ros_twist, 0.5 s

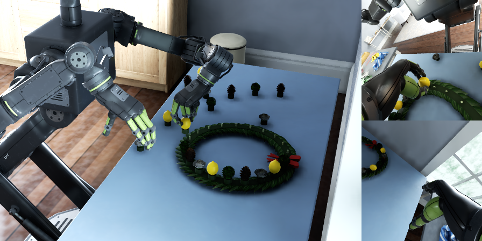R 382 -412 1075, 0 0 -100, 100 0 0, 96, tips 15 -12 123, 21 106 124, 4 106 125, -13 107 122, -28 104 102. L 396 1 903, 0 -1 -100, 72 69 0, 23, tips 15 -28 124, 24 -66 125, 5 -68 125, -10 -43 56, -22 -42 51. Base. Camera 847 -1455 1775, -26 83 -50, 95 31 2

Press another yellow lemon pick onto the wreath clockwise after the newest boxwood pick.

right_twist: {linear: {x: 0.000, y: 0.000, z: 0.000}, angular: {x: 0.00, y: 0.00, z: 0.00}}
right_gripper: {position: 0.096}
right_thumb: {thumb_x: 0.000, thumb_y: 0.000, thumb_z: 0.000}
right_index: {index_x: 0.000, index_y: 0.000, index_z: 0.000}
right_middle: {middle_x: 0.000, middle_y: 0.000, middle_z: 0.000}
right_ring: {ring_x: 0.000, ring_y: 0.000, ring_z: 0.000}
right_little: {little_x: 0.000, little_y: 0.000, little_z: 0.000}
left_twist: {linear: {x: 0.002, y: -0.001, z: -0.060}, angular: {x: 0.00, y: 0.00, z: 0.00}}
left_gripper: {position: 0.008}
left_thumb: {thumb_x: 0.000, thumb_y: 0.000, thumb_z: 0.000}
left_index: {index_x: 0.000, index_y: 0.000, index_z: 0.000}
left_middle: {middle_x: 0.000, middle_y: 0.000, middle_z: 0.000}
left_ring: {ring_x: 0.000, ring_y: 0.000, ring_z: 0.000}
left_little: {little_x: 0.000, little_y: 0.000, little_z: 0.000}
cmd_vel: {linear: {x: 0.000, y: 0.000}, angular: {z: 0.000}}
